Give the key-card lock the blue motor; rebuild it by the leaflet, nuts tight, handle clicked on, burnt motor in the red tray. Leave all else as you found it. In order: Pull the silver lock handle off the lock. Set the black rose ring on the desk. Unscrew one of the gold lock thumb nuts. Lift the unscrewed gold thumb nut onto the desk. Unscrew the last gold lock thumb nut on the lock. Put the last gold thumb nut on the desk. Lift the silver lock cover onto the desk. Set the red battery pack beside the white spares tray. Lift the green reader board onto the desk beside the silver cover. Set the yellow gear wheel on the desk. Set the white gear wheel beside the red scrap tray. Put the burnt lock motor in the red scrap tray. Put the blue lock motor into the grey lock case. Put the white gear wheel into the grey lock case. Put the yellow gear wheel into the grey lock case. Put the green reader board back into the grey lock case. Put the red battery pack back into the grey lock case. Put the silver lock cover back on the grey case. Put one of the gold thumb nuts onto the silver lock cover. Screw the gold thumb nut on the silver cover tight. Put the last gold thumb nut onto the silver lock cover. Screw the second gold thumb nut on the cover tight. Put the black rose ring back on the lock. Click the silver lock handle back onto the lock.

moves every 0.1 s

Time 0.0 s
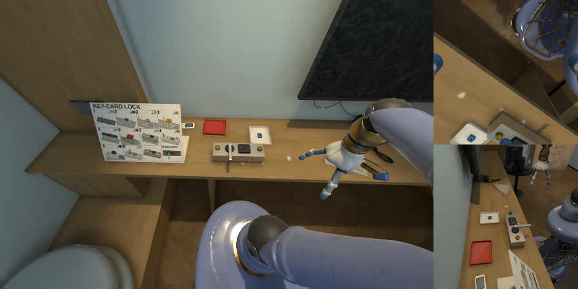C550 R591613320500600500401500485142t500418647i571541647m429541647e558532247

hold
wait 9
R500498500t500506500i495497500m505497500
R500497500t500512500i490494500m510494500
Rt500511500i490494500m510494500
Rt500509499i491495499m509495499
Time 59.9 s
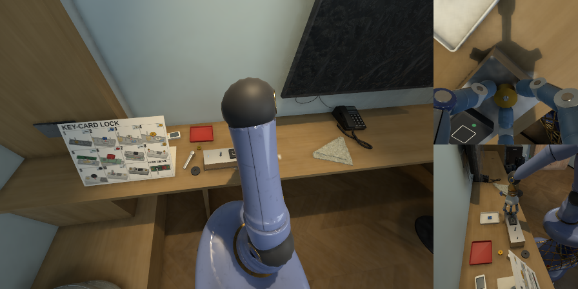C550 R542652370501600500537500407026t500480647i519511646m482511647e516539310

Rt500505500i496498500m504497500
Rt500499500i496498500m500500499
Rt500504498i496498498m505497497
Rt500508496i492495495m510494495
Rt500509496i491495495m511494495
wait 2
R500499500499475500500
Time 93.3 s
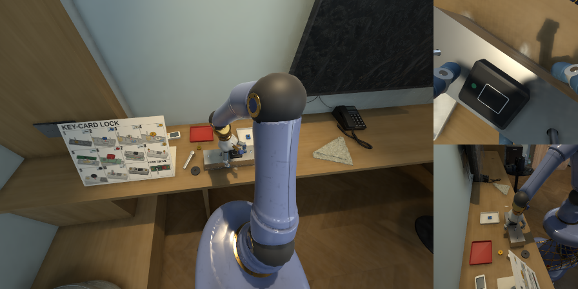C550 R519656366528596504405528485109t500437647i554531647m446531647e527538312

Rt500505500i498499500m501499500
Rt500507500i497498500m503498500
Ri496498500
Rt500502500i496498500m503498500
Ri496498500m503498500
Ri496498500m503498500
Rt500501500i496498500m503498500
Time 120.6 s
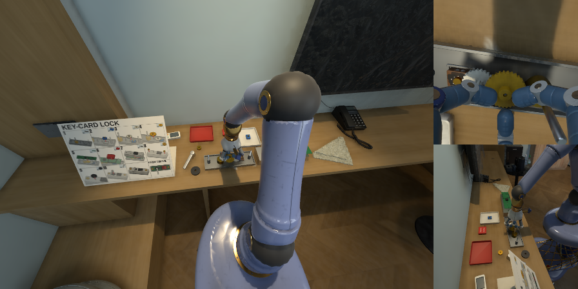C550 R516659365500600500402500522019t500481632i515508632m485508632e533537311

hold
hold
R500505501
R500510501501501501500
R500512501
R500510501500500500500
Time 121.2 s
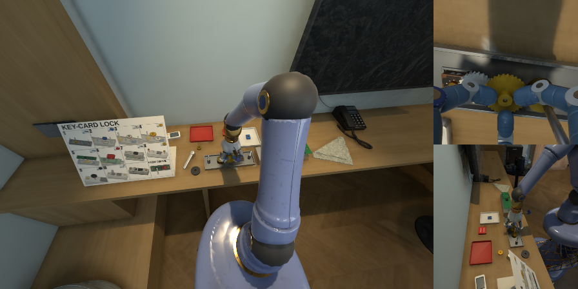C550 R515662365499600500403499523020t500481633i516509632m484509632e533538313

R500506501
R500502500
hold
Rt500503500i498499501m502499501
Rt500505500i496498501m504498501
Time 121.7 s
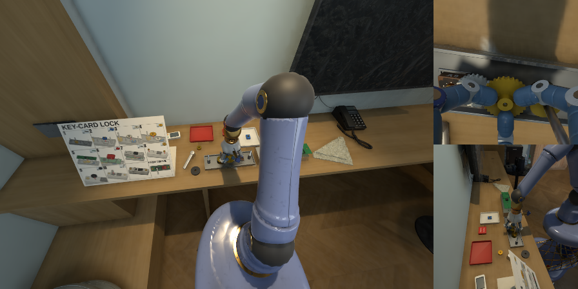C550 R515664366500600500403500523019t500482633i515509632m485509632e532539314

Rt500505500
Rt500504500i496498500m505498500
Rt500500499i499499499m501499499
Rt500502498i497498497m503498497
Rt500503497i495497496m505497496
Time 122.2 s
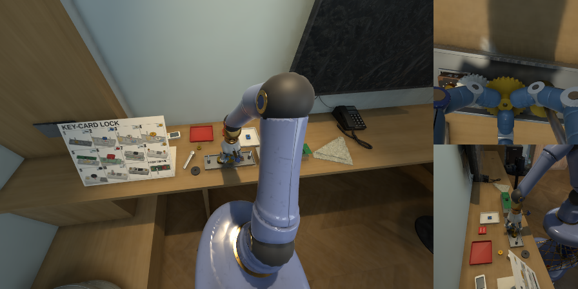C550 R515664366500600500403500523012t500485632i512507632m488507632e532539314

hold
hold
R500489500
R500477500
R500467503
R500464508
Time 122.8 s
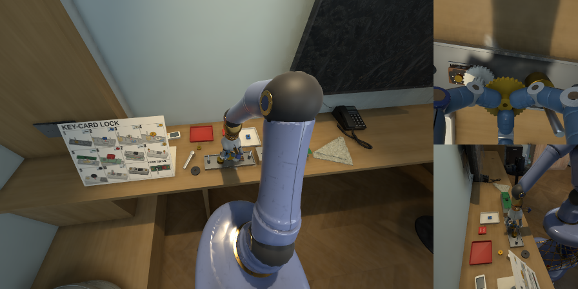C550 R515656366500600501403500523011t500486632i512507632m489507632e533536309

R499471516500501500500
R499482524
R499499534
R499512541500501500500
R498523542
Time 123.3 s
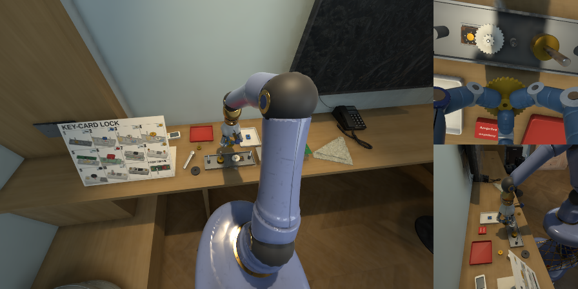C550 R514650381500600500403500524011t500486632i512507632m489507632e533540316

R498530538501501500500
R499536531501501500500
R499540524
R499535514
R499525506
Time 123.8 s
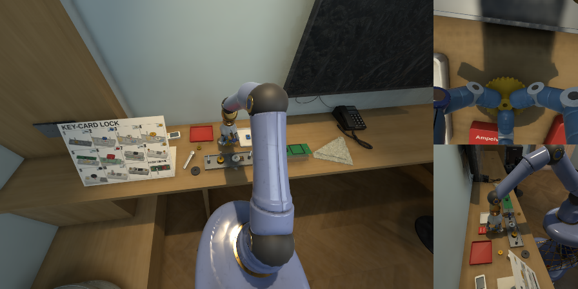C550 R514666395500600499403500525011t500486632i512507632m489507632e531554333

R500514501
hold
hold
Ri496497498m503496497
hold
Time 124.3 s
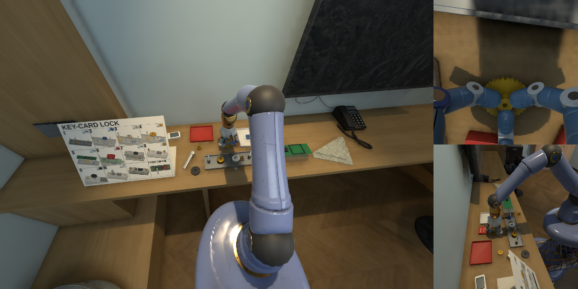C550 R513671396499600500403499525011t500486632i511507632m488507632e531556334

R500502500
R500503500
R500500500
hold
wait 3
Rt500504498i498497498m504498498
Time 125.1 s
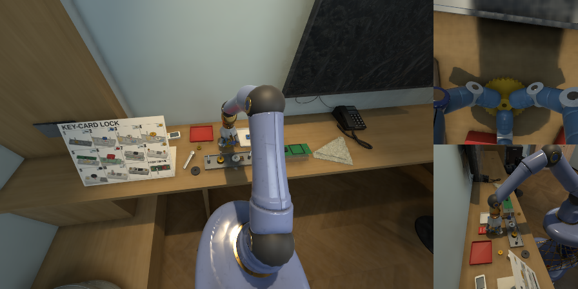C550 R513671396499600501403499525011t500486632i511506632m488506632e531556334

hold
Rt500502499i499498499m502499499
R500499500t500499500i499500500m500499500
Ri500501500m499500500
Rt500498500i501501500m498501500
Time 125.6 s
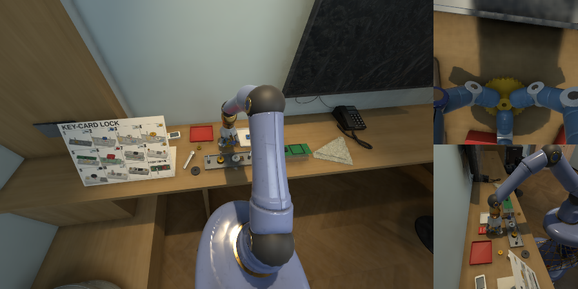C550 R513671396499600501403499525013t500484632i512507632m487506632e531556334

R500499500t500498500i502501500
R500498500m498501500
R501490499i502501500m498501500
R501480497500501500500i502501500m498502500
R504473487500502500500t500499500
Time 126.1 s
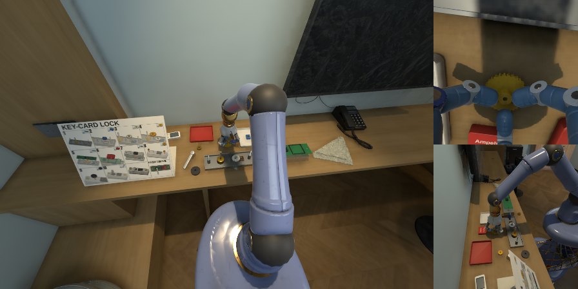C550 R514668395499600501403499525018t500482632i514508632m485508632e531554332

R508472475500503500500
R512476463500504500500i501501500
R514484457499505500500
R516491454499505500500
R515497457499504500500
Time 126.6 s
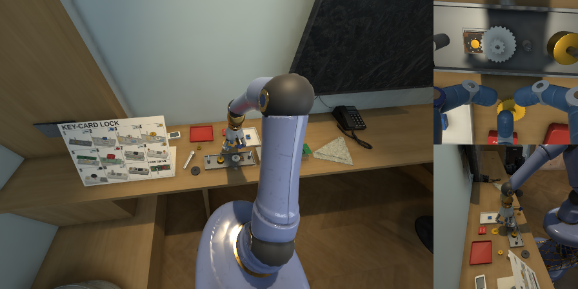C550 R520657377500600501406499533021t500482632i516509632m484509632e535540316

R511505466498504500500
R507513480
R503513492
R501506497
hold
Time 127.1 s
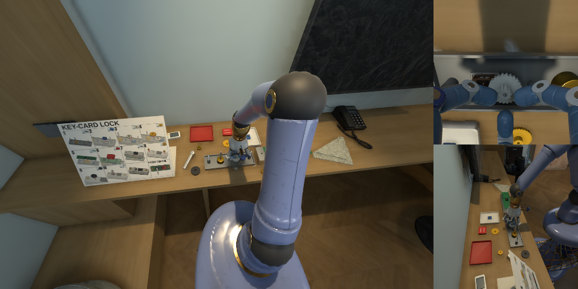C550 R524660367500600500407500536021t500482632i516509632m484509632e536537312

hold
R500501500
R500506500
R500510500
R500512501
R501510500
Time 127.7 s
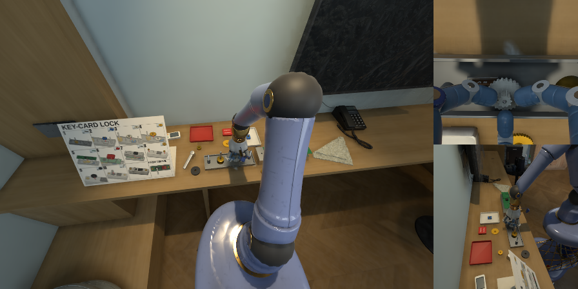C550 R524664367500600500407500536021t500482632i516509632m484509632e535539315

R501506500
hold
Rt500502501i499499501m502499501
Rt500505501i497498501m504498501
hold
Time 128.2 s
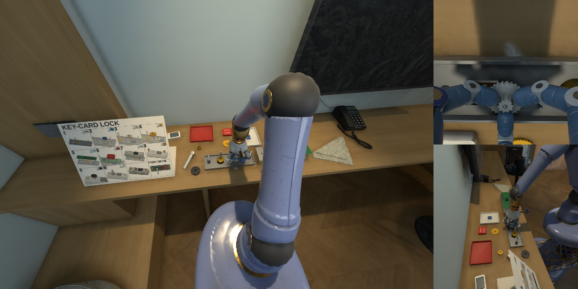C550 R524665367500600500407500536017t500484632i515509632m486508632e535539316

Rt500504500i496498500m504498500
Rt500499500i496497500m504498500
Rt500500499i499499499m501499499
Rt500502498i497498497m503498497
Rt500505497i495498496m505498496
hold
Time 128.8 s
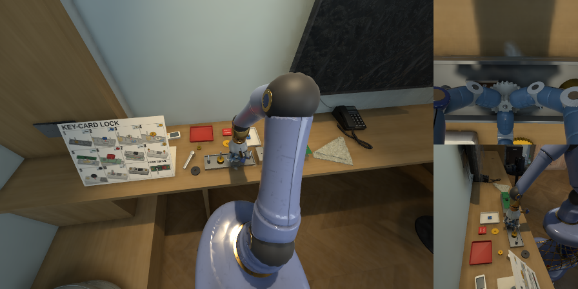C550 R524666367500600500407500536011t500486632i512507631m488507632e535540316

Ri496498498
Rt500503499
Rm504497498
hold
R500499500
R500489500
R499478500
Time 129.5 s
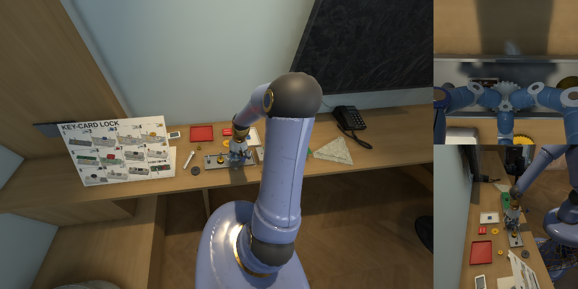C550 R524662367500600500407500536011t500486632i512507632m488506632e536539314

R498471501500501500500
R495471505500503500500
R486477514500506500500
R476484523500510500500
R469494531499513500500
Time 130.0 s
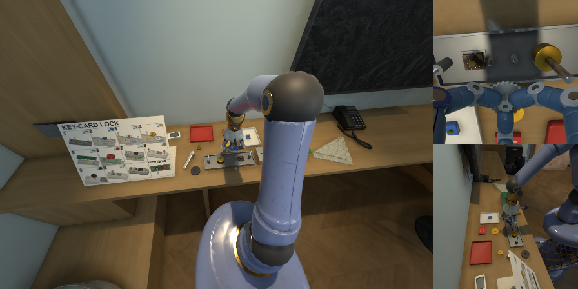C550 R518651372500600500410500544011t500486632i512507632m488506632e533536310

R466502534499515500500
R466511534500515500500
R468520531501514501500
R474531526501511501500
R482540518501508500500
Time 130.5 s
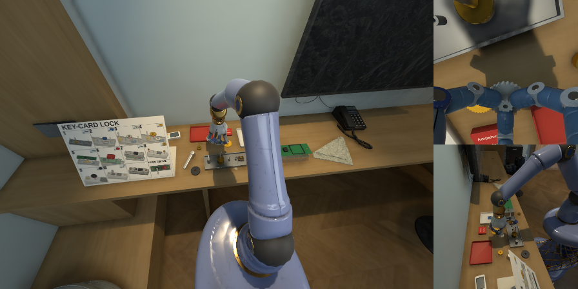C550 R500661389500600498425501566011t500486632i512507632m488506632e524549326

R491538509501504500500
R497531504
R500517501501500501500
hold
hold
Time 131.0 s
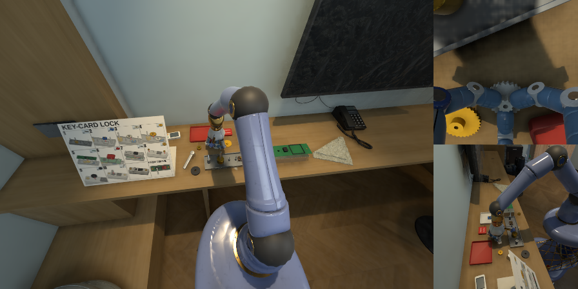C550 R498671391500600499427501568011t500486632i512507632m488506632e521556333

Ri497497498m503498498
R501500499t500501499i499499499m501499499
Rt500499500i501500500m499500500
Rt500498500i501501500m499501500
R500499500t500498500i502501500m498501500
R500496500t500497500i502502500m498501500
R501486500m498501500
R503475498500499500500i502501500m498501500
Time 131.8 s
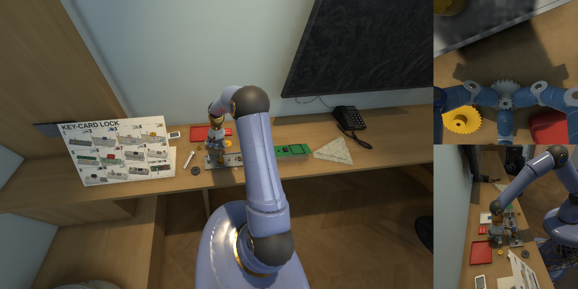C550 R499669391500600499427501568018t500483632i514509632m486508632e521555331

R512469491500496500500
R523471482500492500500t500502501i499499501m501500501
R534477474500487500500t500502499i498498499m503499499
R540485470500485499500t500501500i499499500m501500500
R544489467499484499500
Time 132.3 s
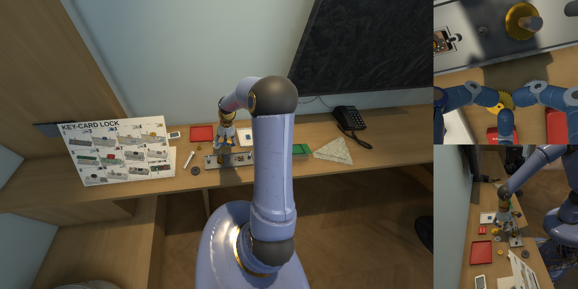C550 R512656381500600500416500554016t500484632i514508632m486508632e530542319

R543493467499484499500t500500501i500500501m500500501
R539501471499485499500
R531510477499488500500
R518519487499493500500
R508523494
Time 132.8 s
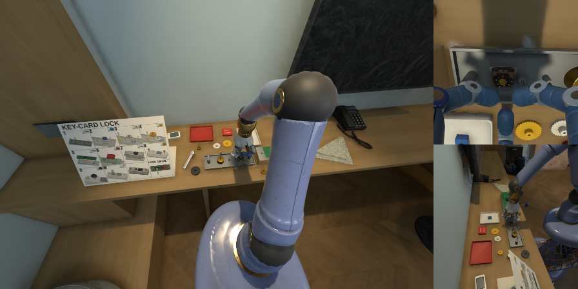C550 R530658368500600500406500534016t500484633i514508633m486508633e539537312

R502515499500499499500
R501506499
hold
hold
hold
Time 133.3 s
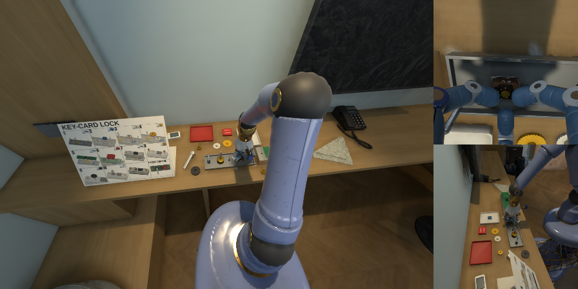C550 R531662368500600500405500533016t500484633i514508633m486508633e539538314

R500502501
R500504501500499501500
R500506501
R500506500
R500505500
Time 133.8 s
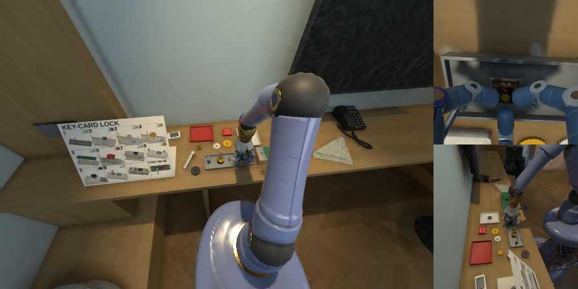C550 R531665368500600500405500532016t500484633i514508633m486508633e539539315

R500505500
R500505500
R500505500
R500505500
R500500500
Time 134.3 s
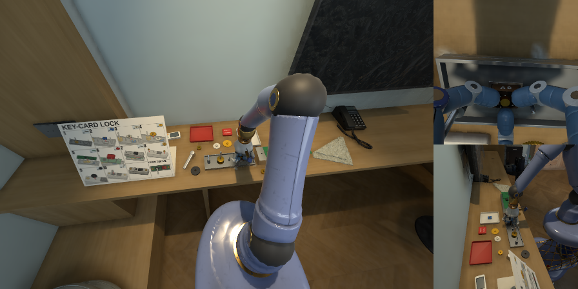C550 R531667368500600500405500532016t500484632i514508632m487508632e539540317

R500499500
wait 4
Rt500502500i498499500m502499500
Rt500505500i496498500m505497500
Rt500505500i496498500
Rt500505500i496498500m505497500
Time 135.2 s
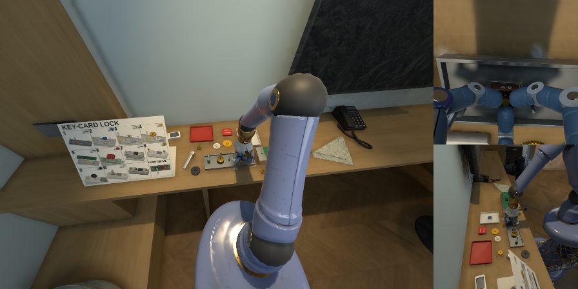C550 R531667368500600500405500532008t500488633i511506633m490506633e539540317

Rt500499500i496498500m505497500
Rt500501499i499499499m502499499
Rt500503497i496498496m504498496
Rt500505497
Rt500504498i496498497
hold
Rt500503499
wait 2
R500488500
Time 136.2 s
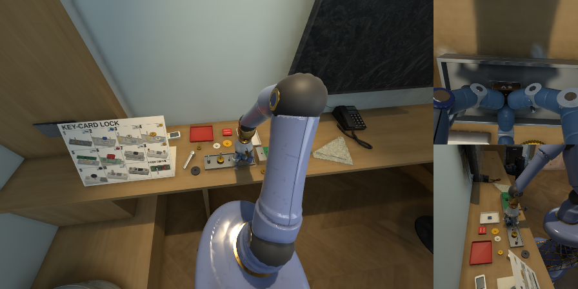C550 R531666368500600500405500532005t500489632i509506632m492505632e539540317

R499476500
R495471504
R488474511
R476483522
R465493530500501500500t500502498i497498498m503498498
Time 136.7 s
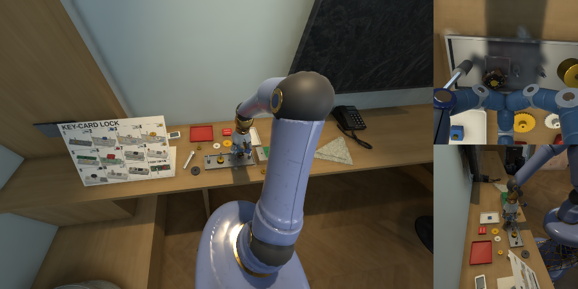C550 R525654373500600500405500532001t500491632i508504631m493504631e537537312

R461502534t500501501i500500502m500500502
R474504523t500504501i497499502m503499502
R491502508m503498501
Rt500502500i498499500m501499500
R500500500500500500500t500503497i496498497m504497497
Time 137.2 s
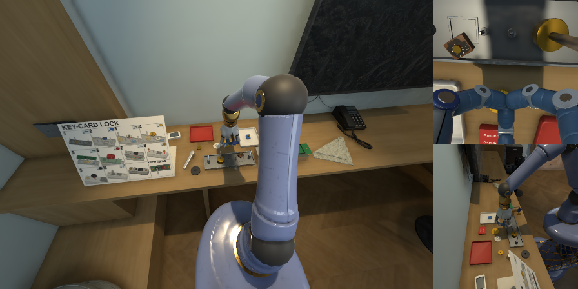C550 R514655382500600500405500533000t500493634i507504634m494504634e533542320

R503501499499507500500t500502497i498499497m502498497
R508501496498518500500t500497498i502501498m498501498
R514502493497529499500t500493499i506503499m494503499
R518505492496537499500t500492500i506504500m493504500
R519507491496541498500i505503501
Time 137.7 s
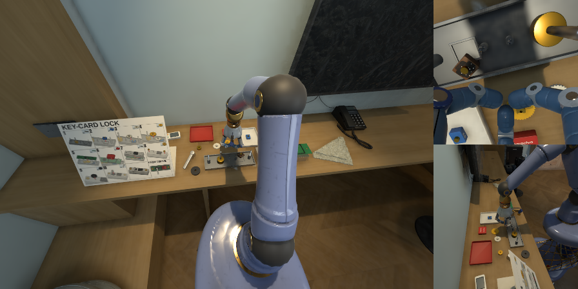C550 R519656380500600495425503566011t500486632i511507632m489506632e532542320

R520507490495543497500
R520507490495543496500
R520507491496542496500
R517508493497536496500
R512508495497527496500
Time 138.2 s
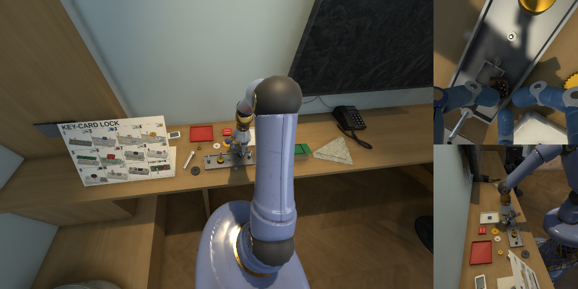C550 R529660375500599488485512598016t500484633i514508633m486508633e531544321

R507506497498516497500
hold
R501500499
hold
hold
R500501499499500500500
